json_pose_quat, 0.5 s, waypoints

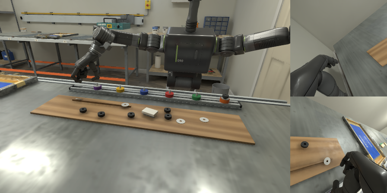R 533 -453 66, 0 1 -100, 65 -76 -1, 26, tips 17 18 107, 16 75 107, 6 43 74, -10 40 66, -22 39 60. L 504 382 331, 0 0 -100, -100 0 0, 96, tips 15 12 123, 21 -106 124, 4 -106 125, -13 -107 122, -28 -104 102. Base. Camera 1186 -51 337, -89 -17 -42, -20 98 2
{"right": {"position": [0.533, -0.453, 0.066], "rotation": [0.003, -0.939, -0.344, 0.000], "gripper": 0.026, "thumb": [0.017, 0.018, 0.107], "index": [0.016, 0.075, 0.107], "middle": [0.006, 0.043, 0.074], "ring": [-0.010, 0.040, 0.066], "little": [-0.022, 0.039, 0.060]}, "left": {"position": [0.504, 0.382, 0.331], "rotation": [0.002, 0.708, -0.706, 0.000], "gripper": 0.096, "thumb": [0.015, 0.012, 0.123], "index": [0.021, -0.106, 0.124], "middle": [0.004, -0.106, 0.125], "ring": [-0.013, -0.107, 0.122], "little": [-0.028, -0.104, 0.102]}, "base": [0.000, 0.000, 0.000]}

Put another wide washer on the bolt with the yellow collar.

{"right": {"position": [0.595, -0.465, 0.044], "rotation": [0.001, -0.965, -0.261, -0.001], "middle": [0.006, 0.043, 0.073], "little": [-0.021, 0.039, 0.060]}, "left": {"position": [0.503, 0.382, 0.333], "rotation": [0.001, 0.707, -0.707, 0.000]}}
